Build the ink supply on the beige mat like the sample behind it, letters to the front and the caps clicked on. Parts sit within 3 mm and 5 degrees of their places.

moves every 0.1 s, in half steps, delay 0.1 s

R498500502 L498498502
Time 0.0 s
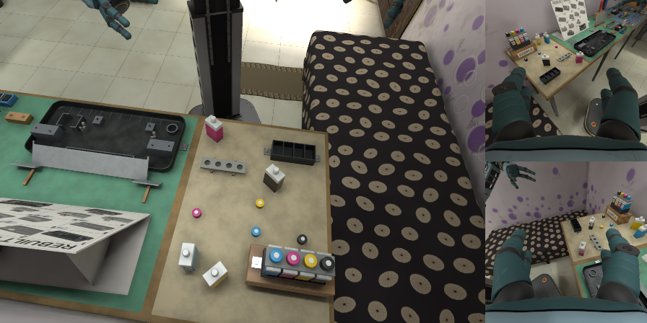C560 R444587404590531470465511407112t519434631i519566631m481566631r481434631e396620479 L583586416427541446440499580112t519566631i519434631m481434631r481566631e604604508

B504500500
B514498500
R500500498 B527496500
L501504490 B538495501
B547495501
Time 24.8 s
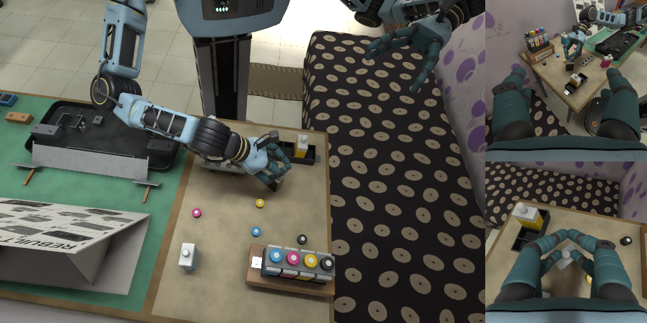C560 R530642332575565508510500401000t519496631i519509631m481514630r481486631e426621370 L591596372427541445440499580112t519566631i519434631m481434631r481566631e611614464

R527430524500530500500
R536428532500538500500t500503499i500495498
R540430536500544500500
R544434540500544500500t500502499
R544436540500546500500i500496498
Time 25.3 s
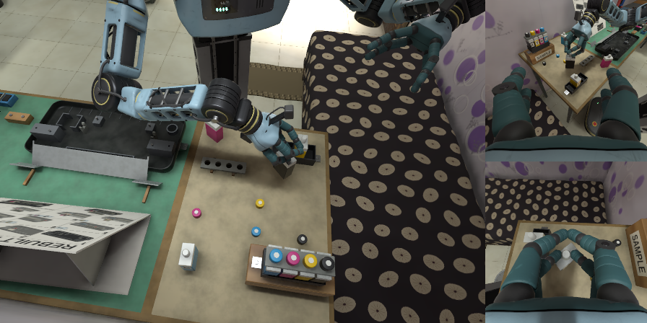C560 R537628337574566491488500401000t519496631i519509631m481514630r481486631e429619368 L591596372427541445440499580112t519566631i519434631m481434631r481566631e611614464

R546440541500546498500
R549442543500546498500
R553448545500546498500e596488491
R555456547500546500500
R555480549500544500500
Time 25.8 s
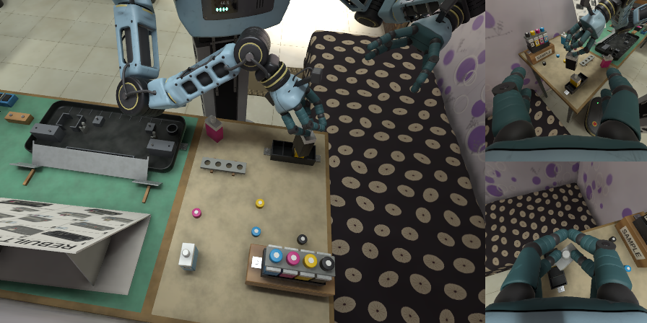C560 R548615345567566466454500411000t519496631i519509631m481514630r481486631e446619366 L591596372427541445440499580112t519566631i519434631m481434631r481566631e611614464

R551508547500542500500
R536550534500536498500
R519582521498528498500e518526531
R507592510e491528525
R498582506500506500500e481524517
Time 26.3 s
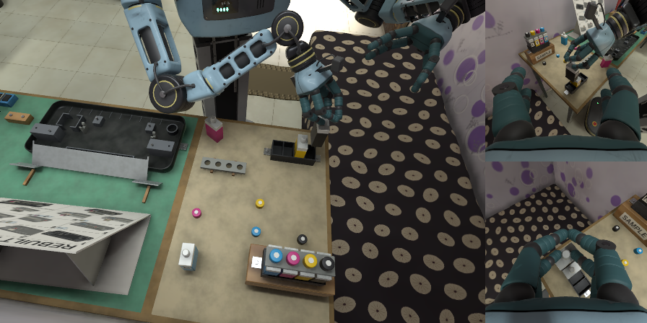C560 R558620353553566447429500429000t519496631i519509631m481514630r481486631e462620370 L591596372427541445440499580112t519566631i519434631m481434631r481566631e612614464

R496560502
R496538502
R498518502
hold
Rt500502499
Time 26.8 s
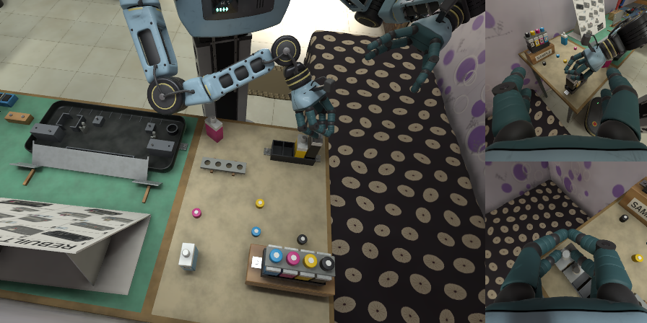C560 R558633353552566445428500431000t519496631i519509631m481514630r481486631e459624373 L591596372427541445440499580112t519566631i519434631m481434631r481566631e611614464

hold
hold
hold
hold
Ri500497499
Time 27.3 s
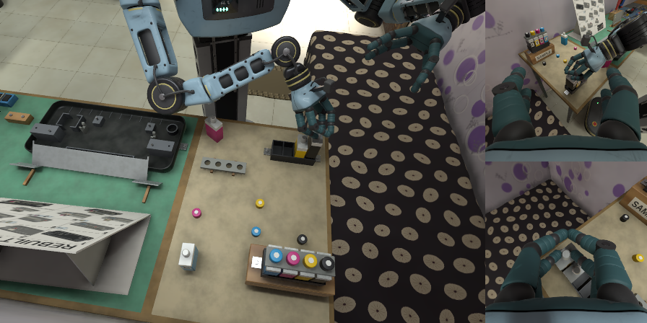C560 R558633353552566445428500431000t519496631i519509631m481514630r481486631e459624373 L591596372427541445440499580112t519566631i519434631m481434631r481566631e611614464

R496502500t500501499
R496504500
R496508500i500497498
R498508502t500502499
R498510502
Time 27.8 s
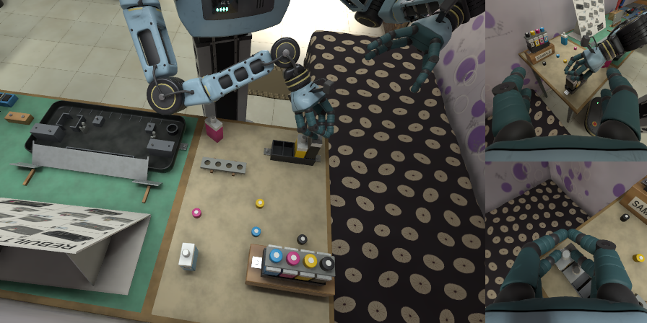C560 R558634353552566445428500431000t519495631i519509631m481514630r481486631e458624373 L591596372427541445440499580112t519566631i519434631m481434631r481566631e611614464

R498510502i500497499
R496510502
R496510500
R496510500
R498510502
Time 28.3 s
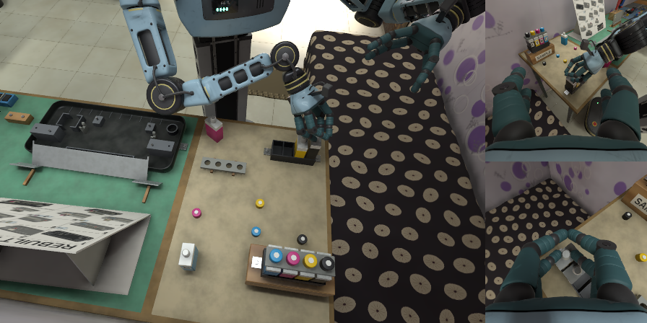C560 R558637353552566445428500431000t519496631i519509630m481514630r481486631e457625374 L591596372427541445440499580112t519566631i519434631m481434631r481566631e611614464

R498510502i500496499
R498510502
R496510500
R496510500
R498510502
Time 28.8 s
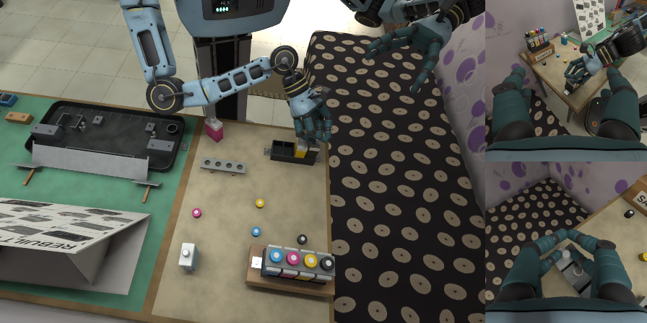C560 R558639353552566445428500431000t519496631i519509631m481514630r481486631e457626375 L591596372427541445440499580112t519566631i519434631m481434631r481566631e611614464

R498510502
Rt500497500i500501499m500498499r500501499
Rt500489501i500508500m500502500r500498500
Rt500485500i500511500m500505500r500496500
Ri500510501m500505501r500496501
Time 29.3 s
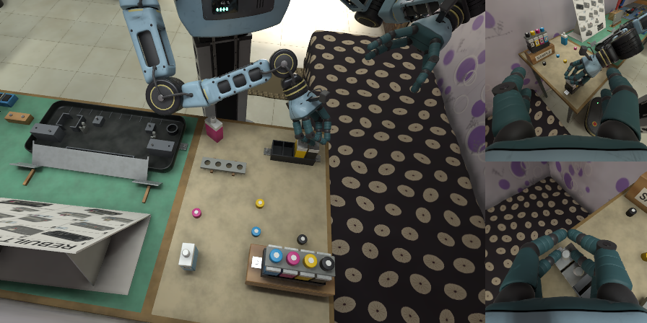C560 R558641353552566445428500431002t519492631i519510630m481515630r481485631e456626375 L591596372427541445440499580112t519566631i519434631m481434631r481566631e611614464

Rr500497500
Rt500498500
Ri500501500
Rt500501500i500499500
Ri500499500
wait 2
R496480498
R488462493500502500500e503488486
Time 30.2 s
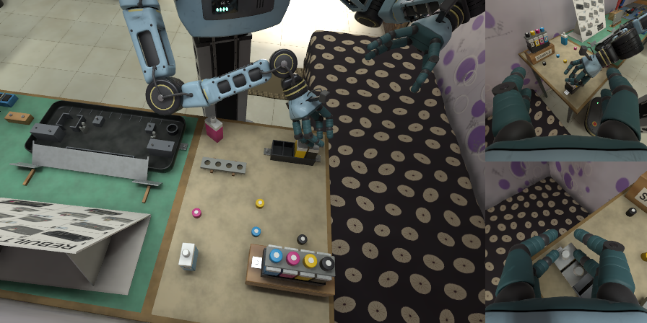C560 R558641353552566445428500431022t519481631i519519631m481519631r481481631e456626375 L591596372427541445440499580112t519566631i519434631m481434631r481566631e611614464

R468448474500510500500e493484480
R443448451500520500500t500497500i500503500m500503500r500497500e481486479
R422456432500534500500e473490482
R409468421500544500500e469492486
R403478415500548500500e469494488
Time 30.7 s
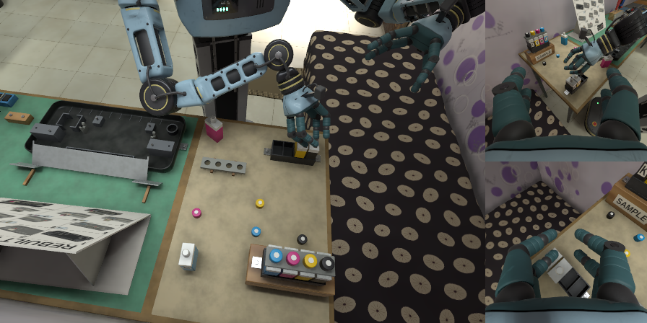C560 R548631344544566439419500442026t519479631i519521631m481521631r481479631e452624371 L591596372427541445440499580112t519566631i519434631m481434631r481566631e611614464

R403486411498550500500e469494490
R401492409498552500500e471496492
R399494410498552500500e473494491
R399498412500552500500e477492491
R399500412500552502500e482494493
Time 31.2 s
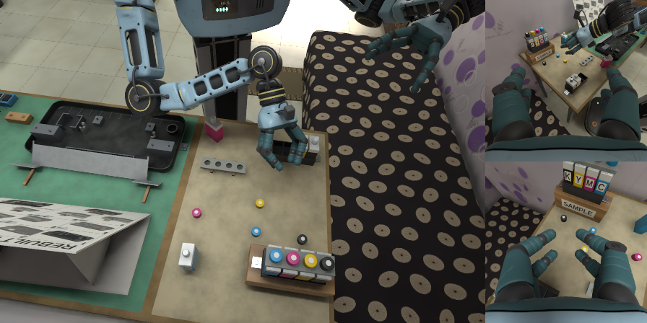C560 R528629325521566428404501472027t519478631i519522631m481522631r481478631e446623370 L591596372427541445440499580112t519566631i519434631m481434631r481566631e611614464

R399502410498554502500e494506506
R399504410498554500500e511520519
R399506412498552500500e524526529
R397508412500552502500e532522526
R397512412498552502500e537510516
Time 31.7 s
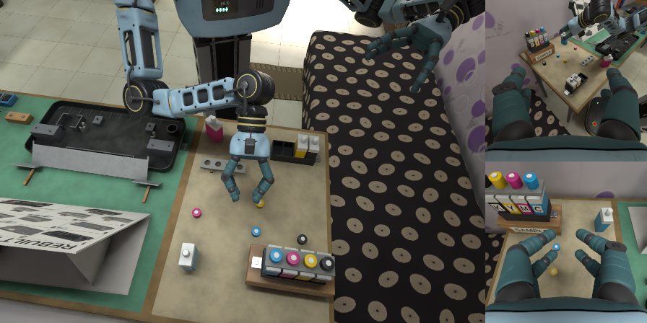C560 R505629305491566425401501512027t519478631i519522631m481522631r481478631e445625372 L591596372427541445440499580112t519566631i519434631m481434631r481566631e611614464

R399516414498552502500e534498502
R401516415498550502500
R403516417498544500500
R416516429498532500500
R435516446498518500500
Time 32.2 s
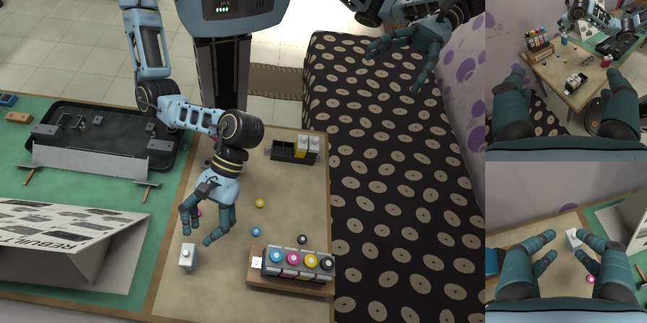C560 R483632285464566434413500548027t519478631i519522631m481522631r481478631e451624371 L591596372427541445440499580112t519566631i519434631m481434631r481566631e611614464

R460518468
R479520485
R492516496
R496508500500500500500
hold
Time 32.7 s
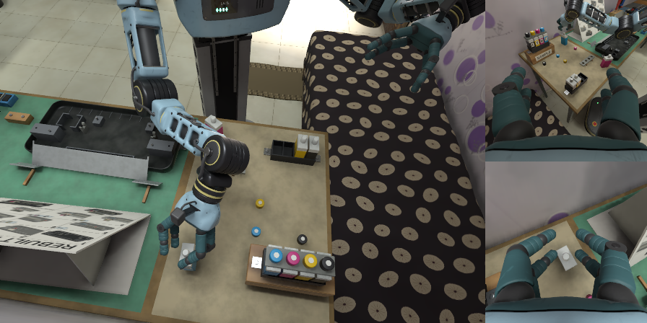C560 R474636278458566437417500555027t519478631i519522631m481522631r481478631e450622369 L591596372427541445440499580112t519566631i519434631m481434631r481566631e611614464

hold
R498508502i500499500m500499499
R500520502t500503499i500494498m500493498r500505498
R500528502t500502500i500498500m500498500r500503500
R498528502t500502500i500496499m500496499r500504499
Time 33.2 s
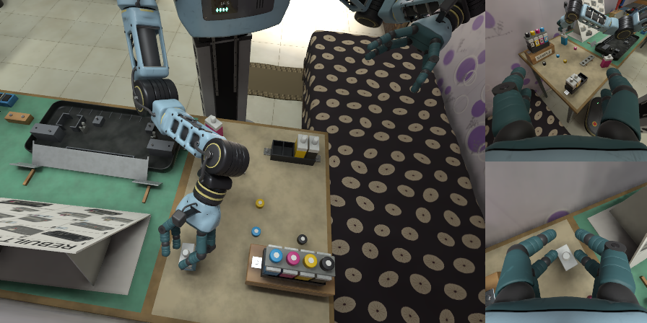C560 R474639278458566437417500555024t519479630i519519630m481519630r481480630e450623370 L591596372427541445440499580112t519566631i519434631m481434631r481566631e611614464

R498522500t500501501i500501501m500501501r500500501
R496516500t500502499i500496499m500496499r500503499
R496510502t500499500i500501500m500501500r500499500
Rt500500501r500499501
R498500502t500499501i500502501m500502501
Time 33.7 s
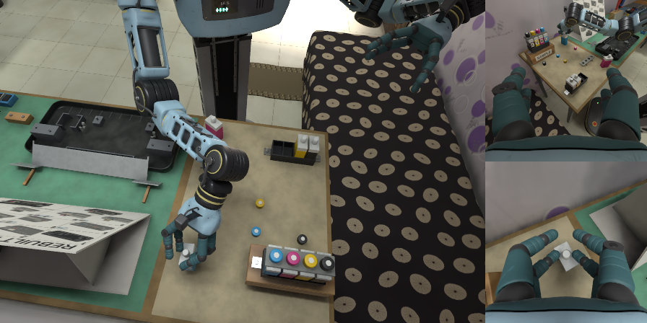C560 R474643278458566437417500555021t519480631i519518630m481518630r481481630e450624371 L591596372427541445440499580112t519566631i519434631m481434631r481566631e611614464

Rt500504501i500497501m500497501r500503501
Rt500505500r500505500
Rt500506500i500495500m500495500r500505500
Rt500506500i500495500m500495500r500505500
Rt500506500i500495500m500494500r500505500
Rt500506500i500495500m500500499r500501500
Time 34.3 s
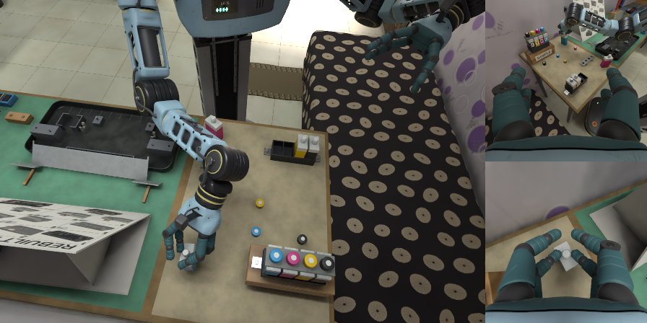C560 R474643278458566437417500555009t519488631i519513631m481515632r481485631e450624371 L591596372427541445440499580112t519566631i519434631m481434631r481566631e611614464

Rt500506499i500495500m500500499r500500499
Rt500505500i500495500r500500499
Ri500495500
Rt500501499i500497499m500496499r500504499
Rt500504497i500493496m500491497r500509497
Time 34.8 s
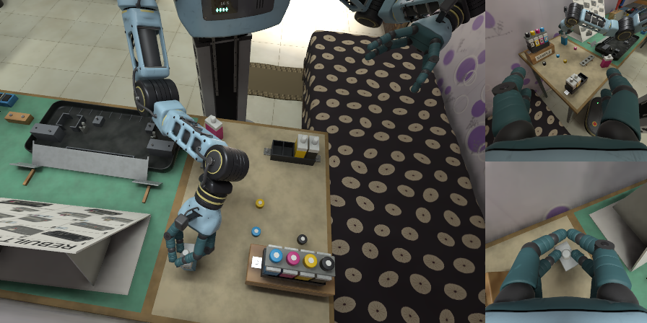C560 R474643278458566437417500555000t519494632i519508632m481515631r481485631e450624371 L591596372427541445440499580112t519566631i519434631m481434631r481566631e611614464

Rt500502498i500496497m500494498r500507498
hold
hold
R500486506e496494494
R507474516500496500500
R522468533500482500500
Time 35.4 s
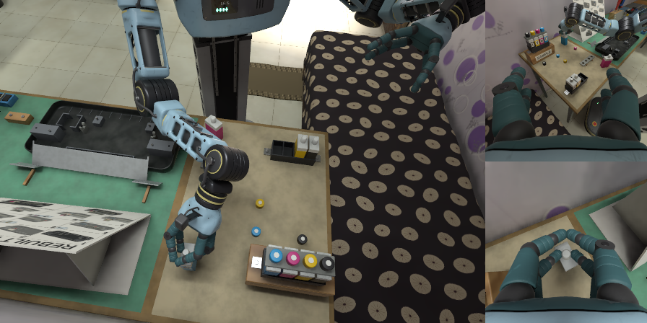C560 R474643278458566437417500555000t519494630i519507630m481514631r481486631e450624371 L591596372427541445440499580112t519566631i519434631m481434631r481566631e611614464

R535472550500466500500
R539476558500452500500
R537482556500442500500
R535486554500438500500e438524532
R535488552500436500500
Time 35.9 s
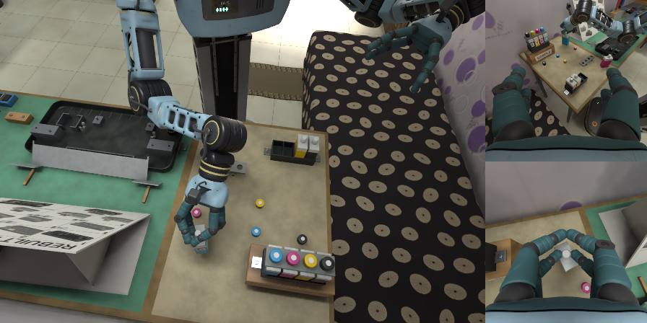C560 R483636289480565427404500526000t519494630i519507630m481514631r481486631e440630378 L591596372427541445440499580112t519566631i519434631m481434631r481566631e611614464

R535488552500434500500
R537490554500434500500
R537490554500434500500
R535490552500434498500e441494513
R535490552502434498500e440488509
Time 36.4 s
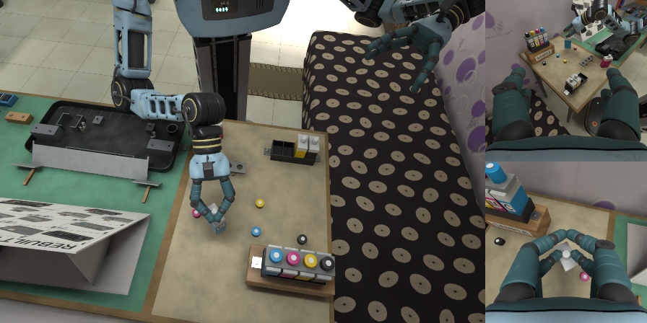C560 R492634300517565426403499477000t519494630i519507630m481514631r481486631e427632383 L591596372427541445440499580112t519566631i519434631m481434631r481566631e611614464

R535492552502434498500e446484505
R535492552500434500500e452482503
R535492552500434500500e458480496
R537490554500434498500
R537492552502434498500
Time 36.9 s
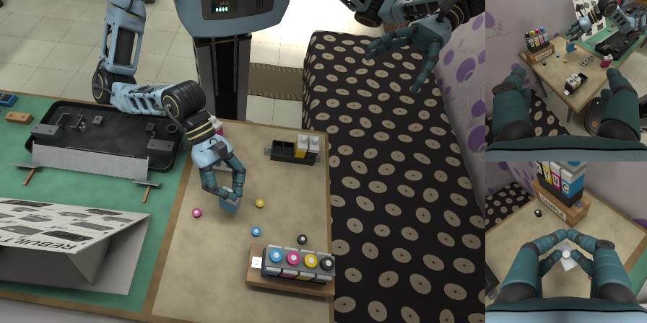C560 R502633312550566444426499433000t519494630i519507630m481514631r481486631e416628383 L591596372427541445440499580112t519566631i519434631m481434631r481566631e611614464

R535492552500434498500
R535492552500434498500
R535492552500434498500
R535492552502434498500
R535494552502434500500
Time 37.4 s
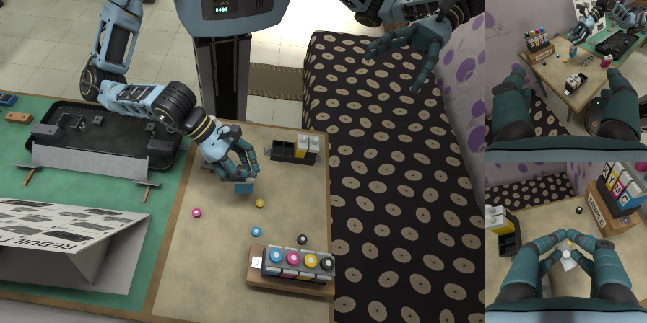C560 R511632324571566475468499405000t519494630i519507630m481514631r481486631e414624380 L591596372427541445440499580112t519566631i519434631m481434631r481566631e611614464

R537494554500434500500
R537494552500434500500
R537494554500434498500
R535494552500434498500
R535494552500434500500
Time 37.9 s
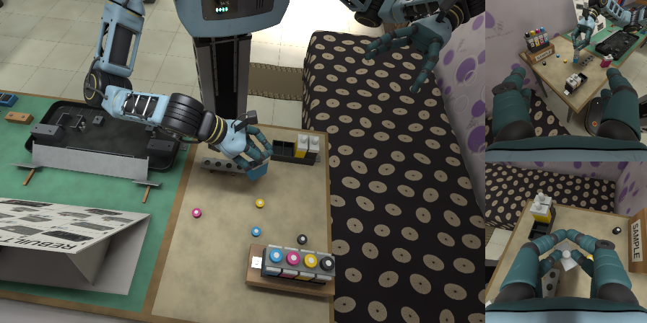C560 R520631337574566513518499402000t519494630i519507630m481514631r481486631e423622373 L591596372427541445440499580112t519566631i519434631m481434631r481566631e611614464

R535496552500434500500
R535496554500436500500
R535498556502436500500
R537498558500438500500
R539502560500448500500
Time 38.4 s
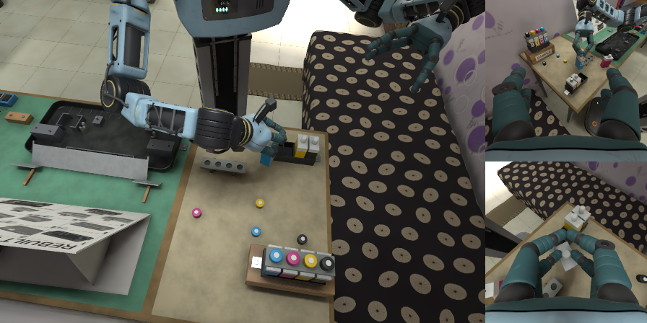C560 R528631350558566548564500423000t519494630i519507630m481514631r481486631e438618366 L591596372427541445440499580112t519566631i519434631m481434631r481566631e611614464

R537506558500460500500
R527510545500476500500
R516512527
R505510512
hold
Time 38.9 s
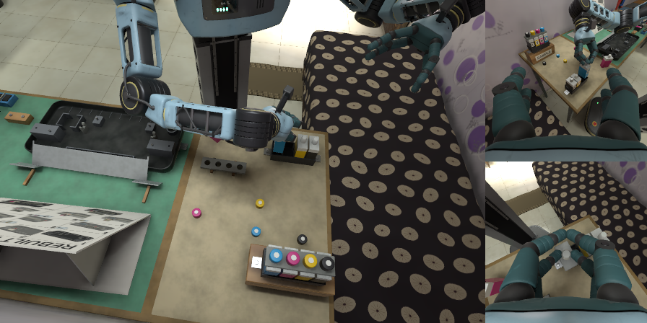C560 R534632359545566560580500440000t519494630i519507630m481514631r481486631e446617365 L591596372427541445440499580112t519566631i519434631m481434631r481566631e611614464

hold
hold
hold
hold
R496502500500496500500
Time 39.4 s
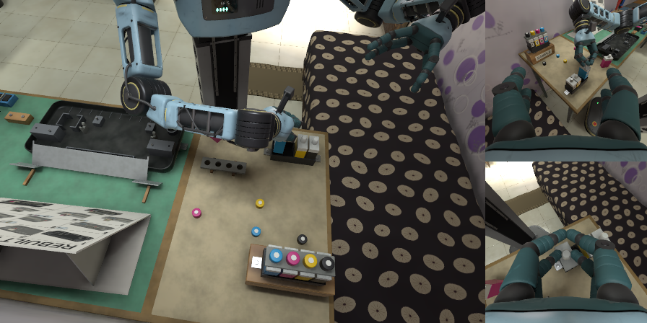C560 R535633360545566560580500440000t519494630i519507630m481514631r481486631e447618365 L591596372427541445440499580112t519566631i519434631m481434631r481566631e611614464

R496504500500492500500
R496506500
R496508500
R498510500
R498510500
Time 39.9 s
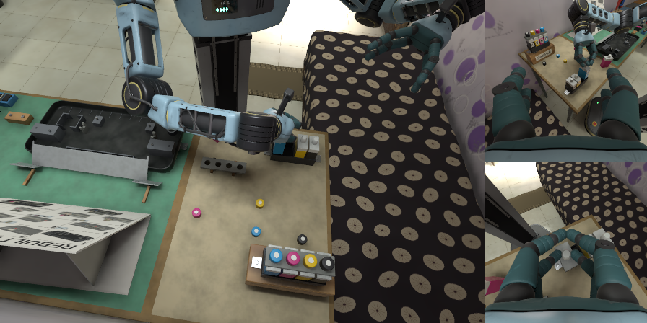C560 R534635360543566562582500443000t519494630i519507630m481514631r481486631e448618365 L591596372427541445440499580112t519566631i519434631m481434631r481566631e611614464

R498510502
R496510502
R496510502
R496510500
R498510500
